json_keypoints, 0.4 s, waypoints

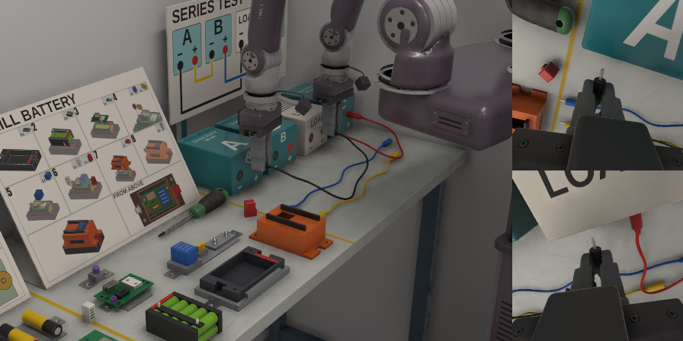R 433 -30 75, 0 0 -100, 15 -99 0, 13. L 379 242 83, -1 0 -100, 34 -94 0, 12. Base. Camera -736 1294 744, 67 -62 -40, -68 -74 1
{"right": {"points": [432.2, -30.3, 194.7, 430.4, -14.2, 74.7, 435.2, -46.3, 74.7]}, "left": {"points": [380.5, 242.3, 203.3, 384.8, 226.8, 83.3, 373.7, 257.3, 83.4]}, "base": [0.0, 0.0, 0.000]}

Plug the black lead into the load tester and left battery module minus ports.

{"right": {"points": [434.9, -28.3, 170.7, 431.4, -19.0, 50.7, 436.9, -38.6, 50.7]}, "left": {"points": [382.9, 242.0, 169.3, 384.3, 232.3, 49.3, 379.9, 252.1, 49.4]}, "base": [-0.1, 0.0, 0.000]}
